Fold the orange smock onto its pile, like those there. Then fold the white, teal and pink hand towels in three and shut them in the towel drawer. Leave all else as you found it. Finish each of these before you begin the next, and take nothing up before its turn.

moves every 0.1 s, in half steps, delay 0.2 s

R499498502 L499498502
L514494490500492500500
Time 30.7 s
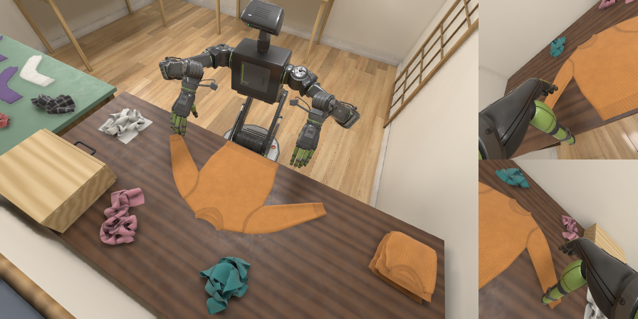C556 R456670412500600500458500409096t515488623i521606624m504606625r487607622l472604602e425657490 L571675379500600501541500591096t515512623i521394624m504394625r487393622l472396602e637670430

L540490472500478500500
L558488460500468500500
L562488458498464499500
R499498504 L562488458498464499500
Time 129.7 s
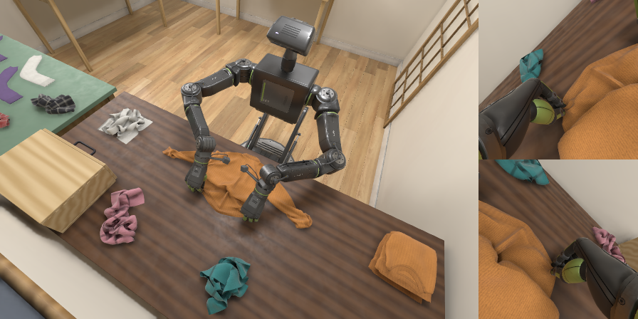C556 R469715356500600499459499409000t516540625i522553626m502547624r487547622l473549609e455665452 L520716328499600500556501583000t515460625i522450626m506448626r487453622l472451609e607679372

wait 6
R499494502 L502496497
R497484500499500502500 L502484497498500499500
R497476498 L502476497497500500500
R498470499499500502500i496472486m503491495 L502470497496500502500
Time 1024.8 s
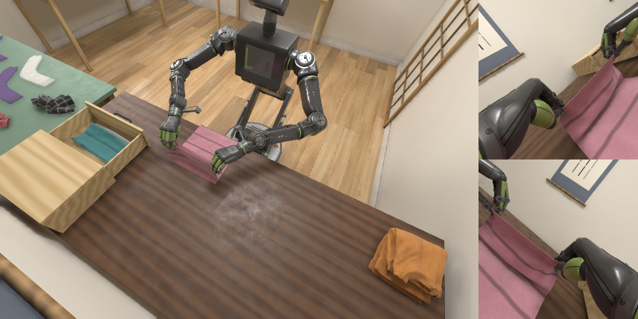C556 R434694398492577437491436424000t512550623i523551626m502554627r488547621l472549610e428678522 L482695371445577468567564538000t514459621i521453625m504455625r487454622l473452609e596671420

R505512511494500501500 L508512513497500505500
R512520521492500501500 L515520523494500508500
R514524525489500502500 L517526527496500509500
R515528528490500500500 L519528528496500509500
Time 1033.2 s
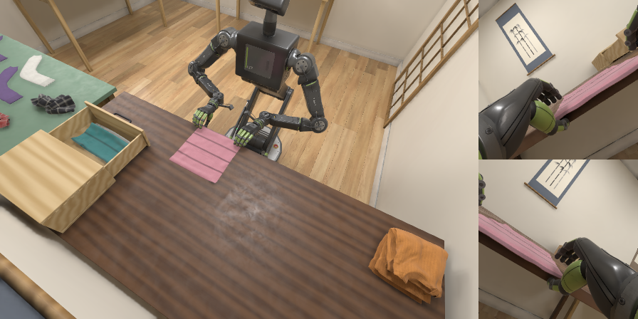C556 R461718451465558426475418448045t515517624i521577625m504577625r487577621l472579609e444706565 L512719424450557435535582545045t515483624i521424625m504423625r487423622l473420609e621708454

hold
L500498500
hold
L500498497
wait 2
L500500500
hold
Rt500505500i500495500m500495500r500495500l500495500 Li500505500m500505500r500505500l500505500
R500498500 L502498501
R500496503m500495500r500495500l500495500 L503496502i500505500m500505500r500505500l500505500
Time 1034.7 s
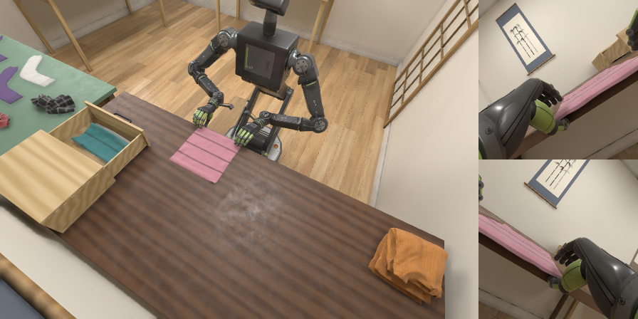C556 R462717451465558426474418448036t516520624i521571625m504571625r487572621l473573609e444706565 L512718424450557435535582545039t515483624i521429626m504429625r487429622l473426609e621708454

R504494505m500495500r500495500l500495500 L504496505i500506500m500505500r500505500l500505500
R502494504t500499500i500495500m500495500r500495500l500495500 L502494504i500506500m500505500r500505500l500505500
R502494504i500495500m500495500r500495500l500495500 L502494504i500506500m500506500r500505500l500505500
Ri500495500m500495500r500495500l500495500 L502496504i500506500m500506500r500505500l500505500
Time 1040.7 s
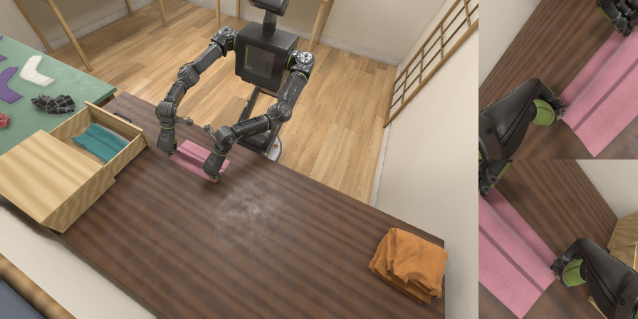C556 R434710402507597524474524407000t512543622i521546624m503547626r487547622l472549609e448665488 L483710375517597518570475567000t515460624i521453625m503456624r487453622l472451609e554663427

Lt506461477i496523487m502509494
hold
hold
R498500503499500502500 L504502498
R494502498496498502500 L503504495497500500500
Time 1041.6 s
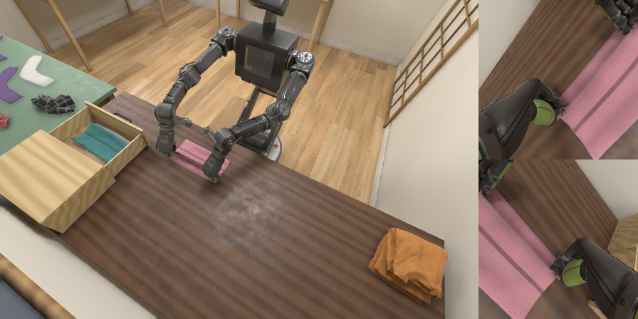C556 R433710401506597521475522406000t512542622i521546624m503547626r487547622l472549609e449665488 L483711374517597516570477567000t516459624i522452625m504456624r487453622l472451609e554663427

R497500505
hold
R497500505
hold
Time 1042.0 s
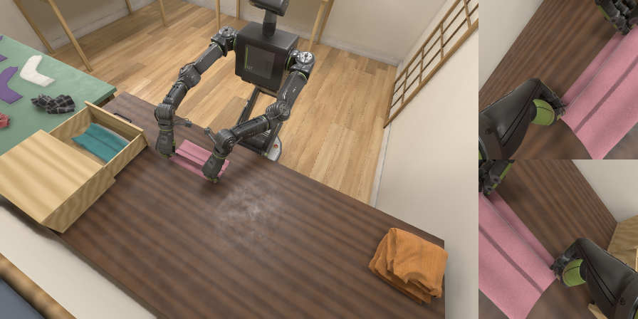C556 R433711400505598520476520405000t512542622i521546624m503547626r487547622l472549609e449665488 L483711373515598515571479567000t516459624i522452625m504456624r487453622l472451609e554664427

Rt508532482 Lt505463478
Rt507527485i498483491m502492494r500503500l499503500 L506498499t504468482i497518490m501505496r500497500l499497500
R496498502499500502500t504508496i500501499m501507499r500511501l498510501 L505498496t501488494i499501498m500490500r499489501l498489501
R494496501t503485502i501522502m499516499r499522501l499522501 L503496495497502500500t499513501i501481502m500476502r499479501l499477501
R494496501499500502500t501476503i501523501m498520500r499522500l500520500 L502496497t499522502i501482500m499472503r499477500l502481500
R497496498t502473503i499521500m498517499r501516499 L501496498498500503500t499526502i499477500m500478501r501484499l502485499
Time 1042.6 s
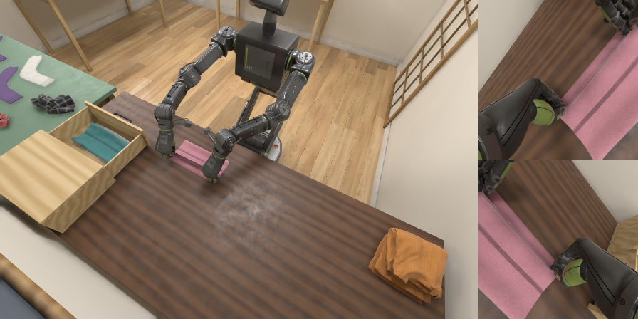C556 R433711400505598519476520405000t513543622i521548625m507549626r487550622l472552610e449665488 L483711373515598515571479567000t516458623i522450625m505454624r487450622l471448609e554663427

R500494497499498502500t500485501i499513499m499513500r501509499l501508499 L500494500t500515500i498487499m500490499r501491499l501492499
R501494498498498503500t500496500i499505499 L500496500497500500500t500504500i499493500m500498499
R501496498496498502500t500502500i500501500m500503501 L497494500496502502500t500499500
R501496498494500501500 L497494500i500501500
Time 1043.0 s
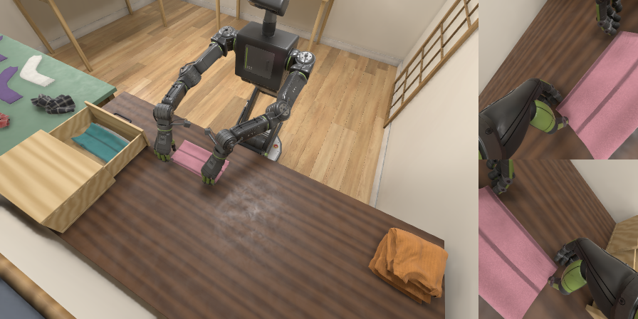C556 R431710399504598519477520405038t515519624i521572625m504571624r487572622l472572610e449664487 L483711372514598513571481567039t515481625i521427625m504426625r487428622l472427609e554663427

R501494498494500501500 L498496499498502503500
R503494500494498501500 L498494499497502505500
R504494498 L500494500497502505500
R504496498497498500500 L499496502498500503500
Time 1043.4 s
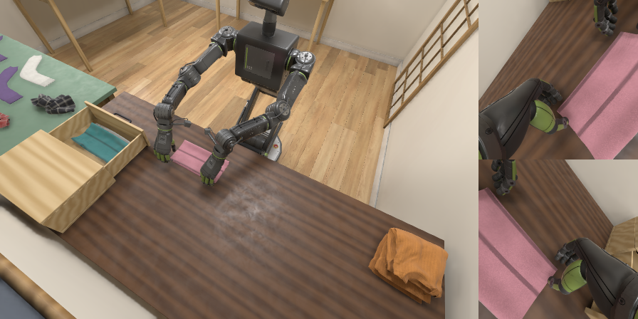C556 R431710398503599516477516404038t515520624i521573625m504574625r487574622l472575609e449665488 L481710371513599511573483567039t515480625i521426625m504427625r487426622l472424609e554663427

R507496497496498502500 L496498502498500503500
R506498499 L494498501
R506498499497500500500 L494498501496500502500
R506498499497500500500 L495496504
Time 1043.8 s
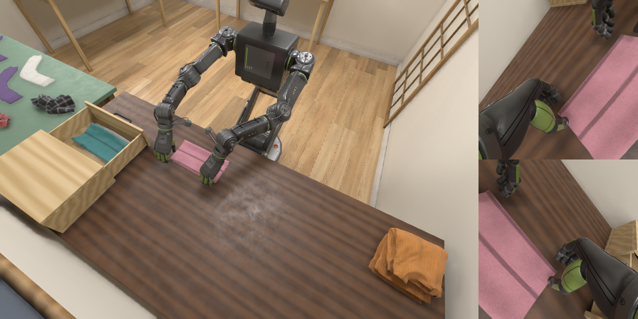C556 R432709397502599513479513403038t515520624i521573625m504574625r487574622l472575609e448666489 L480710370510599509574487566038t515480625i521427625m504427625r487426622l472424609e555664427

R506498499497500500500 L498498503499500502500
R506498499497498500500 L496498502498500503500
R506498499497498500500 L494498501
R506498499497500500500 L496500502499500502500
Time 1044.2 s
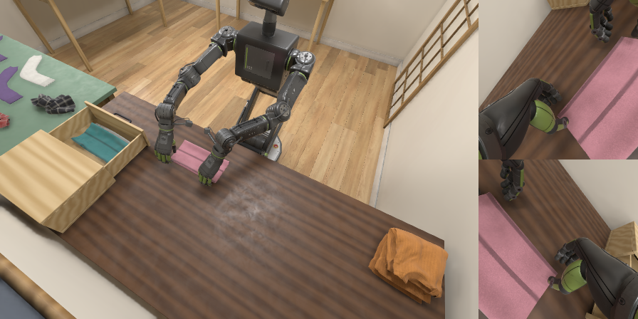C556 R432709396502599511479511403038t515520624i521573625m504574625r487574622l472575609e448666489 L479710370509599507574489567038t515480625i521427625m504427625r487426622l472424609e554665427

R506498499496500502500 L493498503498500503500
R506498499
hold
R502496501
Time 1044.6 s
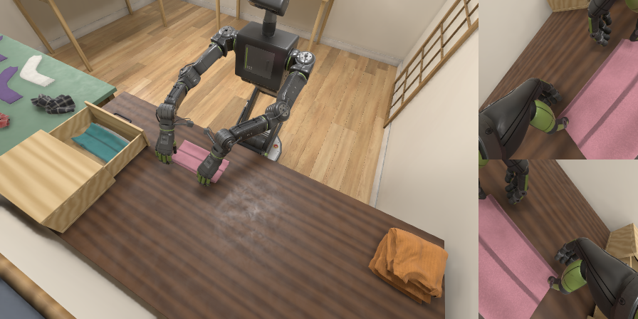C556 R433710395501600509479509403038t515520624i521573625m504574625r487574622l472575609e448667489 L477710370507600506574491567038t515480625i521427625m504427625r487426622l472424609e554665428

hold
hold
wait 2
R504496505 L504496505
hold
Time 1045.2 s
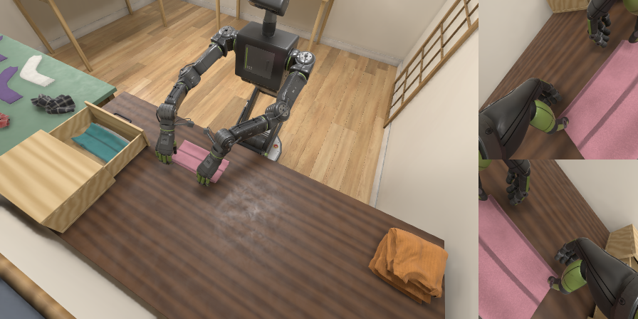C556 R433709395501600509479509403038t515520624i521573625m504574625r487574622l472575609e448667489 L477710370507600505574491567038t515480625i521427625m504427625r487426622l472424609e554665428

L505498503
hold
hold
R504504501 L500504503
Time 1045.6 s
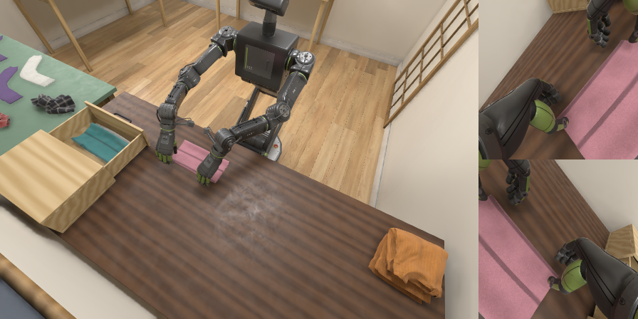C556 R433709395501600509479509403038t515520624i521573625m504574625r487574622l472575609e448668490 L477710370507600505574491567038t515480625i521427625m504427625r487426622l472424609e554665427

R506510499498500499500 L499510504
R506514499 L498514506
R506514499501498498500 L498514506
R507514497501498498500 L499514504
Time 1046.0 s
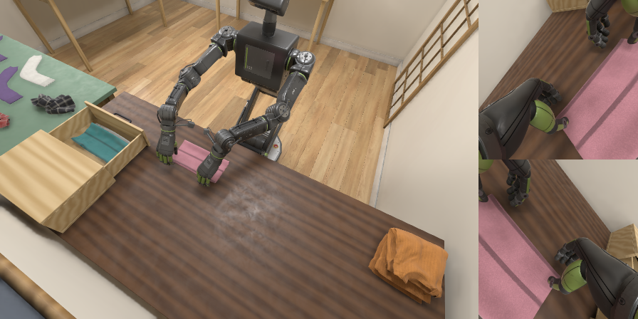C556 R434711395501600508479508402038t515520624i521573625m504574625r487574622l472575609e448668490 L477712371507600505574491567038t515480625i521427625m504427625r487426622l472424609e554666428

R507510497 L499512504
R503506502 L501506506
hold
R500498503
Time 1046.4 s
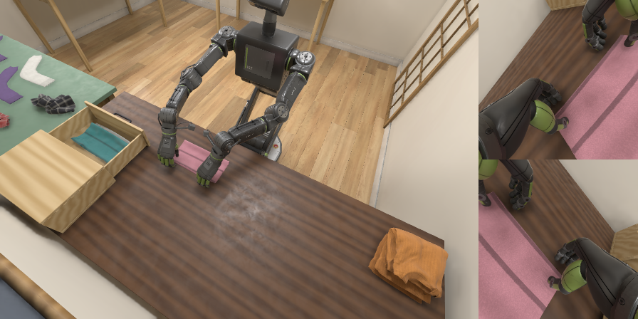C556 R435714394502600509480509402038t515520624i521573625m504574625r487574622l472575609e450669489 L476715371507600505574491567038t515480625i521427625m504427625r487426622l472424609e554667429

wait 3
L502498501
R503500502 L502500501
L502500504
R502502504 L502502504
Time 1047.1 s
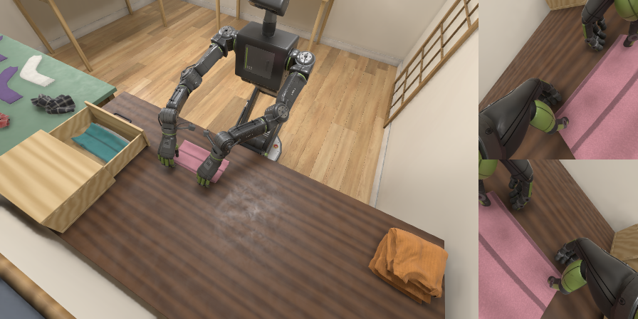C556 R435715394502600509480509402038t515520624i521573625m504574625r487574622l472575609e450669489 L476716371507600505574491567038t515480625i521427625m504427625r487426622l472424609e553667429

R500502503 L503502502
R500502503
hold
hold
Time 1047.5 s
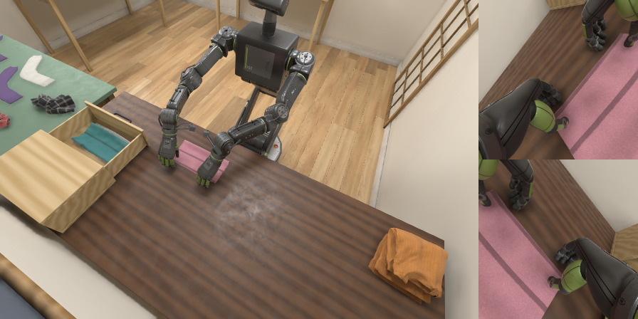C556 R435715394502600509480509402038t515520624i521573625m504573625r487574622l472575609e450669489 L476716371507600505574491567038t515480625i521427625m504427625r487426622l472424609e554668429

L503500502
hold
R502502504 L502502501
Ri500501500 L500502503
L502504504
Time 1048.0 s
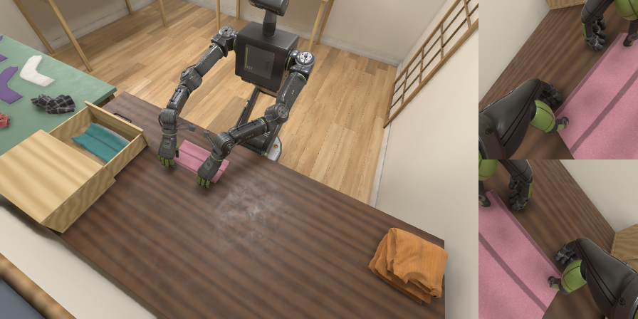C556 R435715394502600508480509402038t515520624i521573625m504573625r487574622l472575609e450670489 L477717371507600505574492567038t515480625i521427625m504427625r487426622l472424609e553668429

hold
hold
hold
Rt500505500i500496500m500495500r500495500l500495500 L505502503t500495500i500504500m500505500r500505500l501505500
R503502507 L507502505
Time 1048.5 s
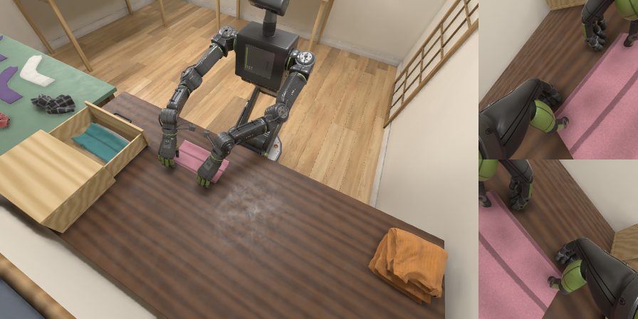C556 R435716394502600508480508402038t515520624i521573625m504574625r487574622l472575609e450670489 L476717371506600505574492567038t515480625i521428625m504427625r487426622l472424609e554668429

R503502510i500496500m500495500r500495500 L507502507t500495500m500505500r500505500
R503500510t500504500i500496500m500495500r500495500l500495500 L507502507t500495500i500504500m500505500r500505500l500505500
R503500510i500496500m500495500r500495500l500494500 L508502506t500495500i500504500m500505500r500505500l500505500
R503500510t500503500i500496500m500495500r500495500 L508502506t500495500i500504500m500505500r500505500l500505500
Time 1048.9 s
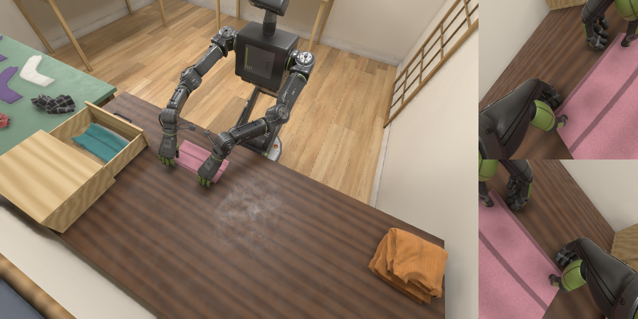C556 R435716395502600508480508402029t515525624i521570625m504568625r488569622l472571609e449670489 L477717372506600505574492567029t515475625i521430625m504432625r487431622l473429609e555669428

R503500510t500504500i500495500m500495500r500495500l500494500 L510502507t500495500i500505500m500505500r500505500l500505500
R501500508m500495500r500495500l500494500 L510502507t500496500m500505500r500505500l500505500
R501500508t499504500i500495500m500495500r500495500l500494500 L508502506t500495500i500505500m500505500r500505500l500505500
R503500510t499504500i500495500m500494500r500495500l500494500 L508502506t500495500i500505500m500505500r500505500l500506500
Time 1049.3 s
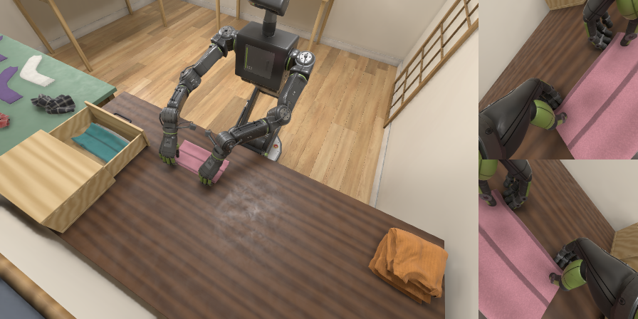C556 R435716396502600508480508402019t516530624i521565625m504562626r487562622l472562610e448672491 L478717373506600505574492567017t515469625i521435625m504439625r487438622l473436609e557671428

R503500510t500504500i500495500m500494500r500495500l500494500 L508502506t500495500i500505500m500506500r500505500l500506500
R501500508t500504500i500495500m500494500r500495500l500494500 L508502506t500494500i500506500m500506500r500505500l500506500
R503502507t500504500i500495500m500494499r500495500l501494500 L508502506t499494500i500506500m500507499r500505500l500506500
R501502508t500505500i500494500m500493499r500495500l501494500 L509502504t499494500i500506500m500507499r500506500l500506500
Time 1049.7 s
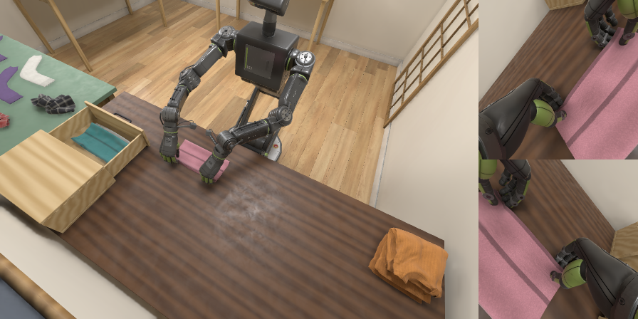C556 R436716397502600508480509402010t515533624i521560626m504556626r487557622l472556610e447672492 L478717374506600505574492567009t516465625i521439626m504443626r487443622l472442610e558671427

R501502508t500505500i500494500m500493499r500495500 L509504504t499492499i500507499m500507499r500506500l500506500
Rt499506499i500493499m500493499r500495500 Lt499492499i500508499m500506499r500506500
R499502504t499507499i500492499r500495500 Li500508499
Rt499503499i500492498m501497498 L506502499t500497499i500508498
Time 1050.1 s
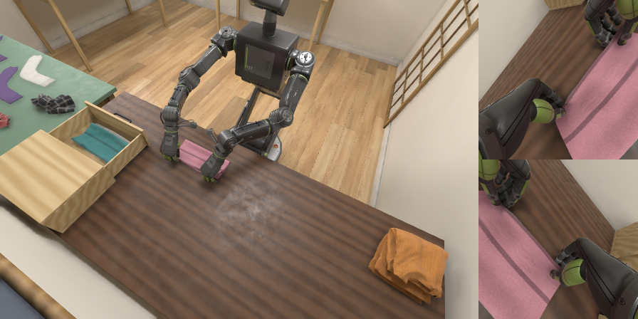C556 R436715398502600508480508402004t516535625i521556626m503552627r487551622l473550610e446673493 L479717374506600505574492567000t515459625i521444626m504450626r487450622l472449610e559672427

Rt499504499i499494499m501497499 Lt500490496m501504498
Rt501520493i498489496m501492497 Lt502473489i499515494m501508496
Rt503536483i497481491m501488494 Lt504459478i498523489m502512493
Rt505546474i497475487m502485491 Lt506456474i497526487m502513493
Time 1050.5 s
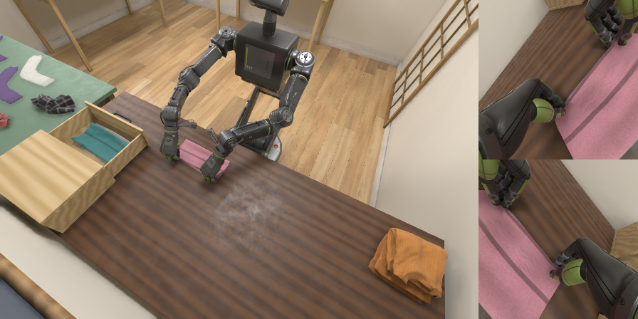C556 R436716398502600508480509402002t516535625i522553626m504550626r487547622l473549610e446673493 L479717374506600505574492567000t516459625i522447626m504451626r487453622l472451610e559672427

Rt504543475 Lm502512493
Rm503489493 Lt507467478
Lt507469479
hold
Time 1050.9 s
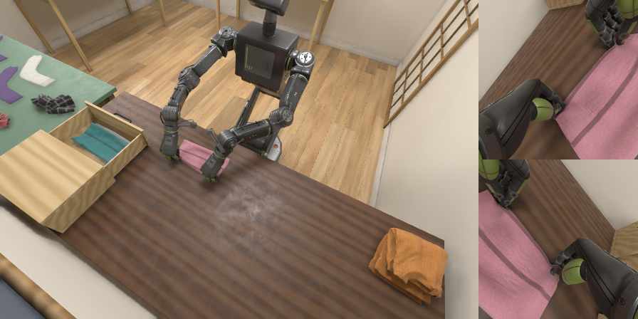C556 R436715398502600508480509402000t517540624i522552626m503546625r487547622l473549610e446673493 L479717374506600505574492567000t514446621i522448626m504454624r487453622l472451610e559672427

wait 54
L500490500500500500500
L500480497
L498472496499498502500
L497474498
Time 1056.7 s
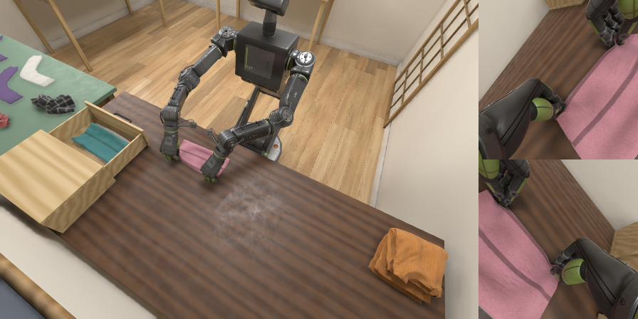C556 R436715398502600508480509402000t517540624i522552626m503546625r487547622l473549610e446673493 L479715374506600505574492567000t514446621i522448626m504454624r487453622l472451610e559671427

R500502503 L498482499
hold
hold
hold
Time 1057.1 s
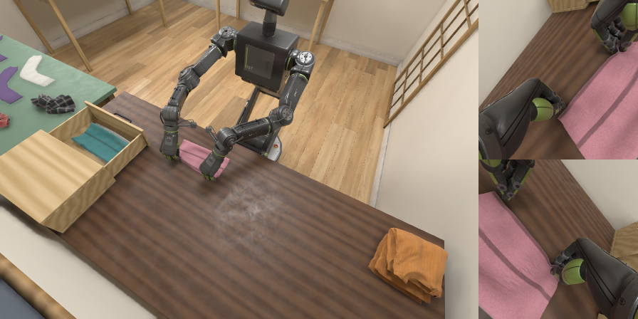C556 R436715398502600508480509402000t517540624i522552626m503546625r487547622l473549610e446673493 L479712373506600505573492568000t514446621i522448626m504454624r487453622l472451610e559669427

Lt501510503i499502499m500496501r500496500l500496500
Lt500511502i500501500m499495501
L500498500
Lt499504499i500506498m499497501
Lt499505500i500504499m499496502
Lt499503500i500504499
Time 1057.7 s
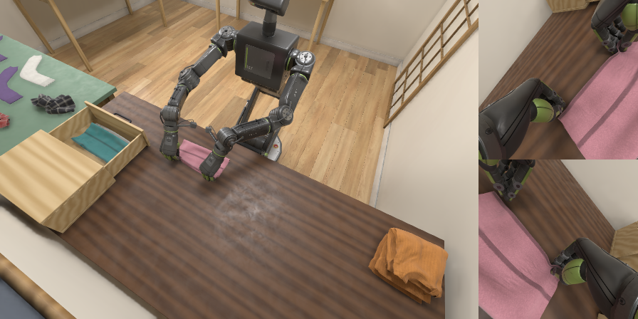C556 R436715398502600508480509402000t517540624i522552626m503546625r487547622l473549610e446673493 L479712373506600505573492568000t515451621i523446627m504454623r487449622l472447610e558669427

Li499503499
Lt498503500i500502499
L500496503t498510502i501496501m498490503r500494500l499494501
L499494502499500502500t498523502i501484502m497479504r500485501l499488501
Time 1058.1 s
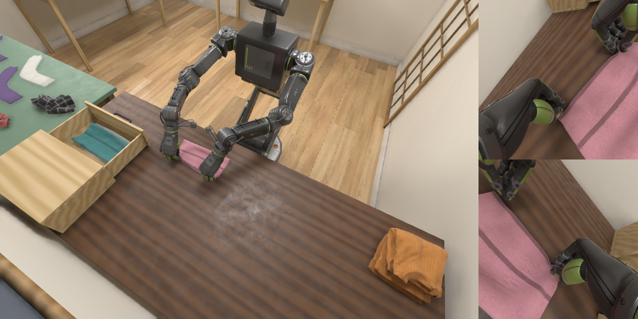C556 R436715398502600508480509402000t517540624i522552626m503546625r487547622l473549610e446673493 L479712373506600505573492568000t515452621i524448626m504454624r487449622l472447610e558669427

L499492502t498530502i501477503m497472504r500481500l499478500
L502492501t500524501i500477501m500483501r500480500l501482499
L500492500499502502500t501513500i500484499m500490499
L499492502i498490498m500495498r500494499l501494499
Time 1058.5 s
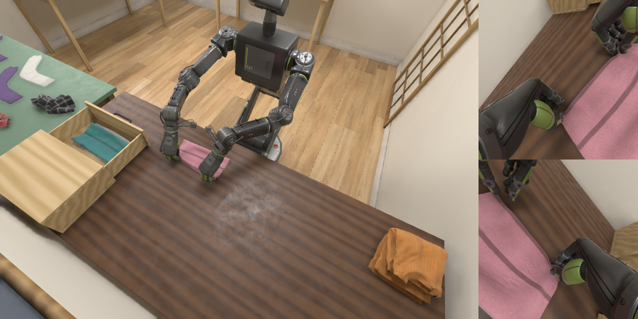C556 R436715398502600508480509402000t517540624i522552626m503546625r487547622l473549610e446673493 L478711373505600505573493568027t513476623i524435629m501432628r487434622l471431611e558669427

L499494502t501501501i498496498m502496499r500498499
L499492502t501500501i498500499
L499492502499500502500t501499501i499502499
hold
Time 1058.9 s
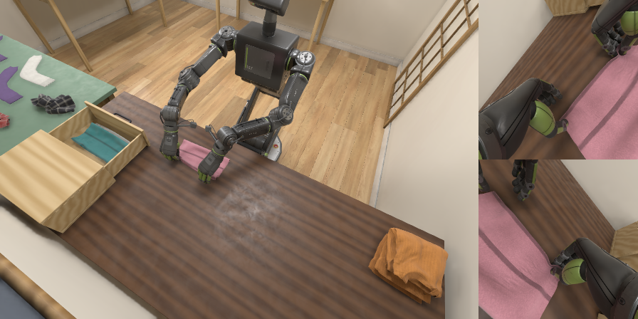C556 R436715398502600508480509402000t517540624i522552626m503546625r487547622l473549610e446673493 L478710373504600504574494567045t514484623i523422627m502425626r487425621l472423609e558669427

L502496501i500501499m500500499
Lt501499501i499501499
Lm500501499
hold
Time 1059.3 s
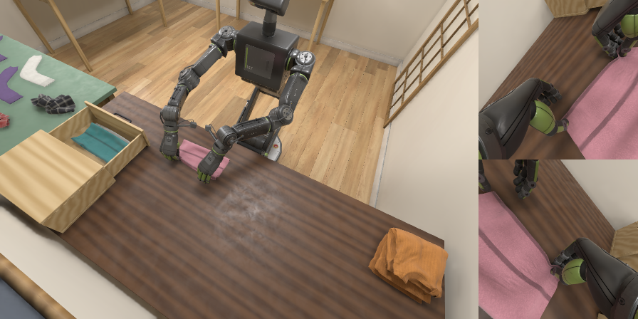C556 R436715398502600508480509402000t517540624i522552626m503546625r487547622l473549610e446673493 L477709373504600504574495567044t514483624i522424626m504424626r487424621l472422609e558668426

hold
hold
L501506506499498502500
L501514508
L501518508499496502500
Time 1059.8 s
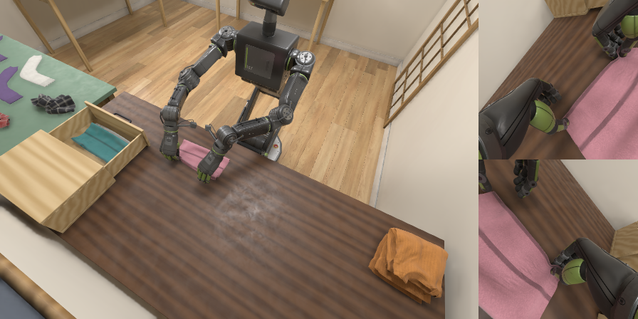C556 R436715398502600508480509402000t517540624i522552626m503546625r487547622l473549610e446673493 L477709373503600503574495567042t515482625i521425625m504425625r487424621l472422609e559669426

L500518507
L501518508500496500500
L501516508
L501510506499498502500
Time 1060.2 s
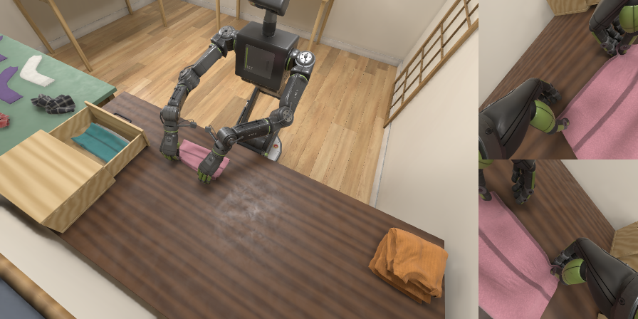C556 R436715398502600508480509402000t517540624i522552626m503546625r487547622l473549610e446673493 L477714374503600503572496569042t515482625i521425625m504425625r487424621l472422609e560672427

hold
hold
hold
hold
